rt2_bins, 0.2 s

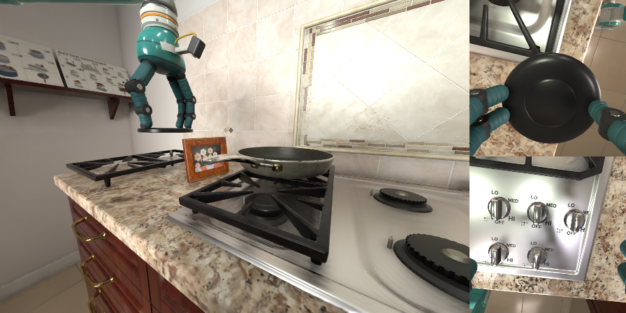R 442 -503 222, 0 -1 -100, 0 -100 1, 126, tips 0 -75 146, 12 74 147, -12 74 147. L 430 276 202, 0 -1 -100, -100 0 0, 73, tips 0 47 145, 12 -43 147, -12 -43 147. Base. Head 23 10. Camera 195 37 188, 91 38 -18, 39 -92 0

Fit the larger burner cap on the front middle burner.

0 128 128 128 128 128 128 0 128 128 128 128 128 128 128 128 128 128 128 128 128 128 128 138 128 128 128 128 128 128 128 128 128 130 103 111 128 128
